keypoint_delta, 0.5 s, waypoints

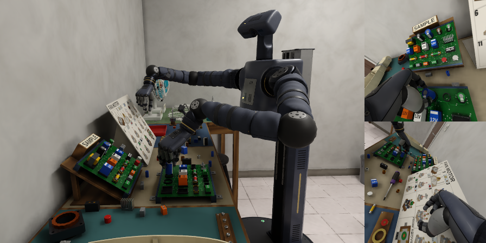R -188 208 1270, 0 100 0, -36 0 -93, 16, tips 15 25 124, 15 68 125, 6 44 74, -10 40 66, -21 39 60. L -56 328 809, -7 99 14, 89 0 46, 10, tips 15 -30 124, 15 -65 125, 6 -45 63, -10 -43 56, -22 -41 51. Base. Camera 401, -1 21 98, 100 3 0

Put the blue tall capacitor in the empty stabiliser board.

R500500500498500496501500504t501500500i500500500m500500500r500500500l500500500 L499508504493501487512500495t500492498i501508498m500500500r500500500l501501501
